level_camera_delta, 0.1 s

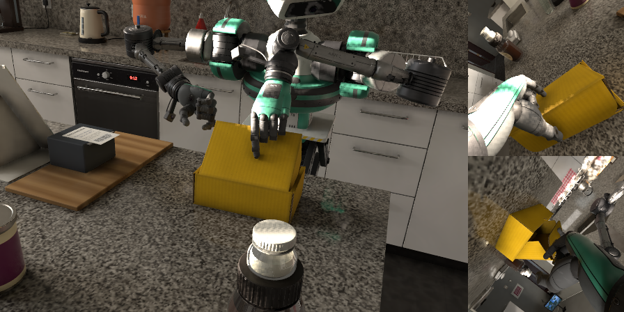R -72 337 953, -6 13 -99, 98 18 -3, 16, tips 16 25 124, 15 69 125, 7 43 74, -10 40 66, -21 40 59. L 79 340 854, 3 100 9, 31 -9 95, 54, tips 15 3 126, 15 -87 126, 6 -44 72, -10 -40 64, -22 -40 58. Base. Camera 474, 2 40 92, 100 -5 0

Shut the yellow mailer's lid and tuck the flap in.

R500500499500500500501t500500500i501500500m500500500r500500500l499500499 L499506497493500502484t500494501i501503500m500500499r500500499l500500500 B500500500
